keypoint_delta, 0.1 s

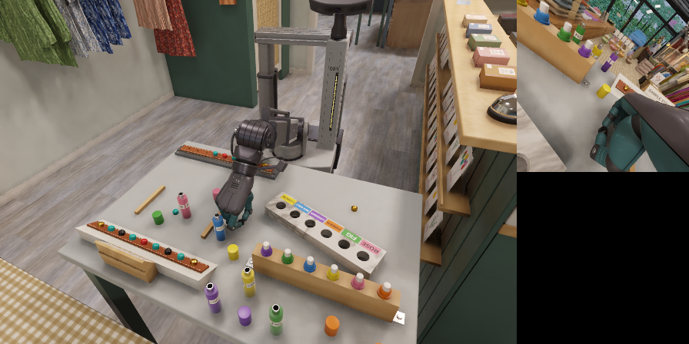R -73 575 513, 1 100 0, -51 1 -86, 0, tips 18 34 104, 18 60 104, 7 34 78, -8 29 71, -17 31 63. Base. Camera 581, -3 62 78, 100 5 0

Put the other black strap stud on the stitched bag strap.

R499468504t500501499i500497499m500500500r500499499l501500500 B500500500
